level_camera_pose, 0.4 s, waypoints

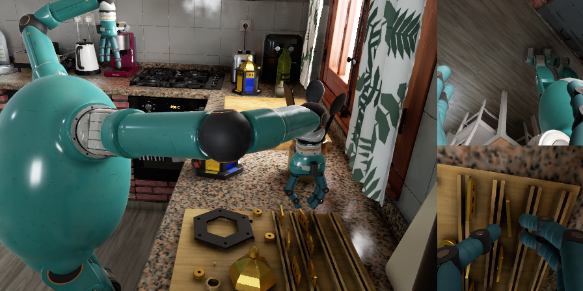R 241 497 798, 8 100 2, 98 -8 18, 20, tips 0 -19 146, 12 18 147, -12 18 147. L -401 254 1374, 0 100 0, 58 0 -81, 126, tips 0 75 145, 12 -74 147, -12 -74 147. Base. Camera 580, 1 40 92, 100 -3 0
R560624449508600502598492518020t500500500i500500500m500500500 L400563594500600500558500419126t500500500i500500500m500500500 B500500500

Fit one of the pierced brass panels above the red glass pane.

R561625449508600502598492518020
